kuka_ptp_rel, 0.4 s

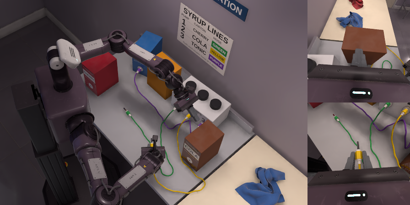R joints 40 98 -63 128 -32 22 -127, 379 -224 92, 23 70 -68, 95 -32 0, 19. L joints 94 4 -91 69 -37 7 -90, 601 -233 234, 28 -75 -60, -94 -35 0, 0. Torso joints 699. Base. Camera 20 -1035 1704, 24 53 -81, 93 -38 2

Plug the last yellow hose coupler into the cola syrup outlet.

R: PTP_REL {A1 -0.17, A2 5.04, A3 -3.33, A4 -0.70, A5 9.91, A6 -5.62, A7 10.52}
R: GRIP(0.4)
L: PTP_REL {A1 -2.57, A2 -4.40, A3 0.82, A4 -0.71, A5 5.79, A6 -3.89, A7 -0.18}
L: GRIP(0.4)
